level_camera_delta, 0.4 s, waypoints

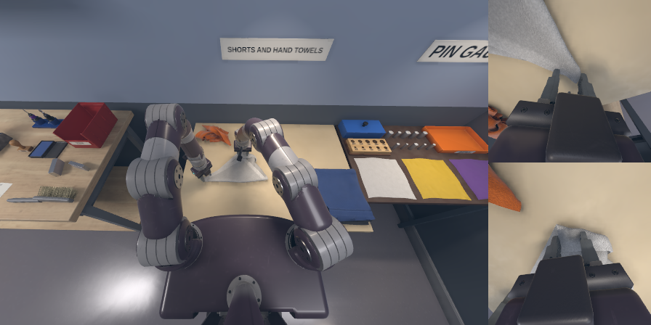R -6 796 563, 0 98 21, 100 0 0, 40. L -211 799 408, 1 100 1, -64 1 -77, 38. Base. Head 0 58. Camera 1627, 0 85 53, 100 0 0

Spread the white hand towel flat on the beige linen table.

R500509500500499500498 L500500500 B500500500
